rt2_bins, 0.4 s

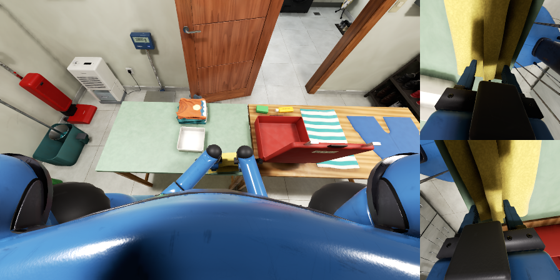R 350 -192 842, 4 -12 -99, 100 0 4, 59. L 354 -24 841, 3 -2 -100, -100 0 -3, 58. Base. Head 0 63. Camera 93 0 1692, 45 0 -89, 0 -100 0

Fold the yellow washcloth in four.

0 130 128 128 128 126 130 150 129 128 129 128 124 128 124 128 128 128 128 128
